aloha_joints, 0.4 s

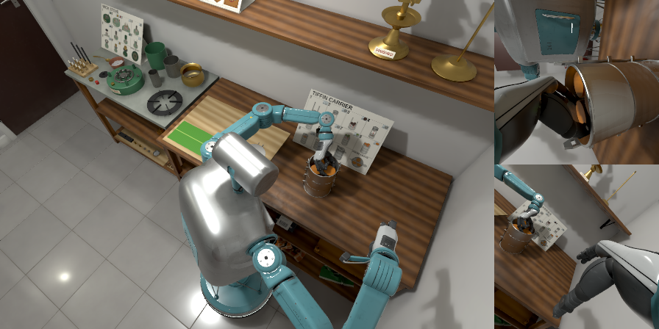R joints 116 87 -50 113 113 -88 7, 381 -360 417, 23 13 -97, 84 48 26, 96, tips 15 -12 123, 21 106 124, 4 106 125. L joints 97 26 -84 68 139 -81 -138, 531 27 177, 22 -66 -72, 95 31 1, 30, tips 15 -15 124, 15 -76 125, 6 -44 63. Torso joints 252. Base. Camera -64 -475 1296, 21 52 -83, 90 -44 -5
[1.686, 0.446, -1.464, 1.193, 2.424, -1.410, -2.407, 0.32, 0.015, -0.015, 0.124, 0.015, -0.076, 0.125, 0.006, -0.044, 0.063, 2.022, 1.524, -0.868, 1.974, 1.965, -1.530, 0.118, 1.00, 0.015, -0.012, 0.123, 0.021, 0.106, 0.124, 0.004, 0.106, 0.125, 0.252, 0.000, 0.000, 0.000]

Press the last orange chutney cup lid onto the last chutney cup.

[1.678, 0.445, -1.465, 1.193, 2.419, -1.405, -2.412, 0.16, 0.017, -0.039, 0.120, 0.018, -0.054, 0.121, 0.006, -0.045, 0.063, 2.022, 1.524, -0.868, 1.974, 1.965, -1.530, 0.118, 1.00, 0.015, -0.012, 0.123, 0.021, 0.106, 0.124, 0.004, 0.106, 0.125, 0.252, 0.000, 0.000, 0.000]
